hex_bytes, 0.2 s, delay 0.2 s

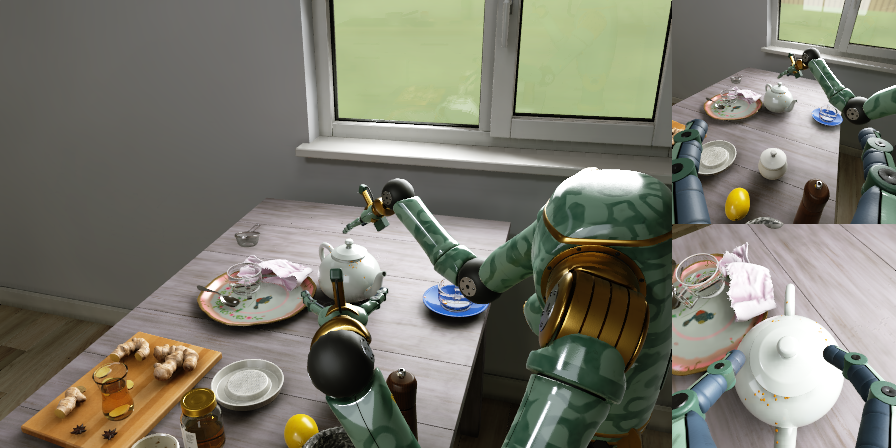R 16 600 1296, -51 65 55, 74 1 67, 45, tips 0 -28 97, 0 28 97. L -8 410 686, 3 13 99, 100 -2 -2, 83, tips 0 50 96, 0 -49 97. Camera 786, -2 41 91, 100 5 0

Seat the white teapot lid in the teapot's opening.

8377FA72C80080080074F800800800800800800800800800800800800000800800800800800800
